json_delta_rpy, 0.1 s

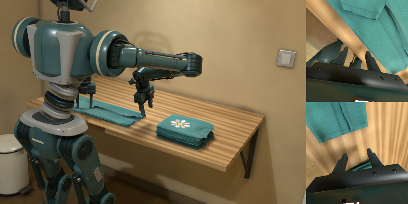R 375 -210 887, 34 -2 -94, 94 -5 34, 59. L 258 89 867, 1 1 -100, 59 -81 0, 52. Base. Camera -1080 -1009 1544, 83 44 -35, 49 -87 7

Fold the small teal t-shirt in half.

{"right": {"position": {"x": 2.2, "y": 3.4, "z": -0.4}, "rotation": {"roll": 0.5, "pitch": 0.7, "yaw": -3.2}, "grip": 0.50}, "left": {"position": {"x": 1.0, "y": -4.6, "z": 0.4}, "rotation": {"roll": 0.0, "pitch": 0.0, "yaw": -1.0}, "grip": 0.45}}
